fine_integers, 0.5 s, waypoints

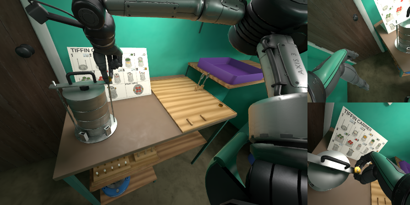R 541 -137 246, -1 1 -100, 90 -43 -1, 18, tips 15 30 124, 24 62 125, 6 63 125, -10 40 62, -21 39 56. L 458 244 281, 0 0 -100, -100 0 0, 96, tips 15 12 123, 21 -106 124, 4 -106 125, -13 -107 122, -28 -104 102. Base. Head -35 29. Camera 163 -52 439, 60 -50 -62, -56 -82 12
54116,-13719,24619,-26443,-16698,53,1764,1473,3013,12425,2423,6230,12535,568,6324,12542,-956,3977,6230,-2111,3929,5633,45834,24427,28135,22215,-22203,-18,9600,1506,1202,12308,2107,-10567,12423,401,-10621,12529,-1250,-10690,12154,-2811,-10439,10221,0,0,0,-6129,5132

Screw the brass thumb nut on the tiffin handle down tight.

54311,-13573,24562,-31227,-2392,179,271,1773,5713,11325,2179,4902,12089,525,4908,11957,-944,4076,5772,-2078,4005,5210,45821,24399,28147,22225,-22208,-3,9600,1506,1202,12308,2107,-10567,12423,401,-10621,12529,-1250,-10690,12154,-2810,-10439,10221,-12,-47,-5,-6108,5128
